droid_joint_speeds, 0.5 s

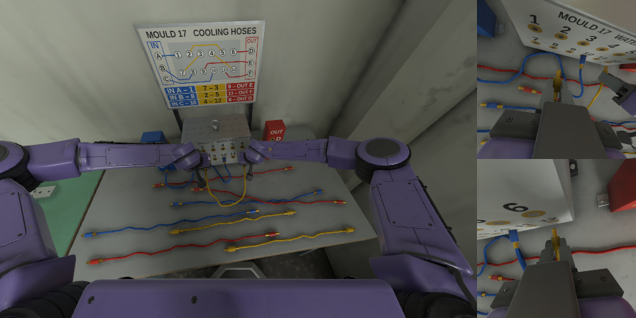R joints 92 22 63 87 59 52 -123, 589 -26 910, 39 21 -90, 14 -98 -17, 15. L joints 108 46 57 117 49 64 -106, 519 143 981, 43 -9 -90, 14 -97 17, 15. Torso joints 828. Base. Head 0 52. Camera 126 0 1537, 62 0 -79, 0 -100 0

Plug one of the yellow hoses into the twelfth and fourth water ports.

[-0.01, -0.03, 0.02, -0.12, 0.12, 0.00, -0.16, 1.00, 0.00, 0.00, 0.00, 0.00, 0.00, 0.00, 0.00, 1.00, 0.000, 0.000, 0.000, 0.000, 0.00, 0.00]
